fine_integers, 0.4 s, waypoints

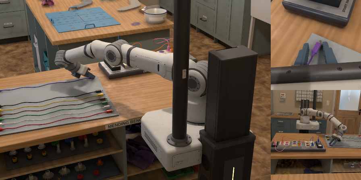R 777 257 26, 34 -66 -67, -89 -46 1, 31. Base. Camera -1238 728 937, 85 -30 -44, -35 -94 -2
77741,25668,2573,21685,-13081,9672,3120,0,0,0

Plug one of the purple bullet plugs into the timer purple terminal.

77858,25411,2173,21732,-13059,9560,3120,33,-1,0
